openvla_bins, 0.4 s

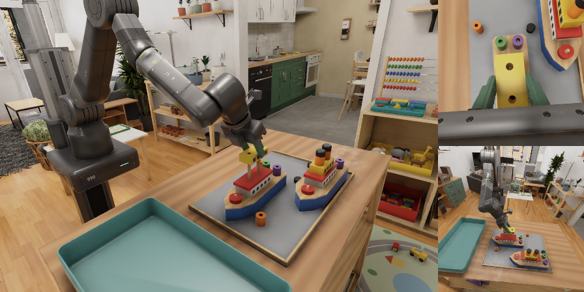R 102 14 723, 39 61 69, 74 23 -63, 43. Base. Camera 1271, -6 -91 -41

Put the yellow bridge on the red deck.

130 152 139 128 128 128 77 128 128 128
